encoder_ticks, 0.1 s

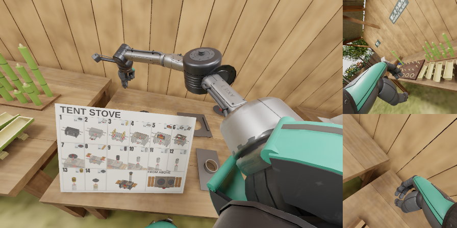R joints 111 32 -113 51 75 -55 60, 758 -325 154, -1 -1 -100, 87 -49 0, 4, tips 15 37 124, 24 57 125, 6 56 125, -10 40 66, -22 39 59. L joints 123 108 -77 123 85 -57 18, 481 436 426, 47 -1 -88, -88 0 -47, 47, tips 15 -16 124, 24 -77 125, 6 -77 126, -10 -40 66, -22 -39 59. Torso joints 149. Base. Head -43 32. Camera 175 -61 533, 47 -58 -66, -66 -73 17
3306,2408,757,2632,2899,1419,2726,4,15,37,124,24,57,125,6,56,125,-10,40,66,-22,39,59,3453,3280,1177,3442,3013,1405,2251,47,15,-16,124,24,-77,125,6,-77,126,-10,-40,66,-22,-39,59,149,0,0,2048,1559,2407

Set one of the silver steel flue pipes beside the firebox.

3310,2417,755,2644,2895,1420,2731,4,15,37,124,24,57,125,6,57,125,-10,40,66,-22,39,60,3455,3283,1180,3447,3014,1401,2254,47,15,-16,124,24,-78,125,6,-78,126,-10,-40,66,-22,-39,59,149,-3,-2,2047,1560,2407
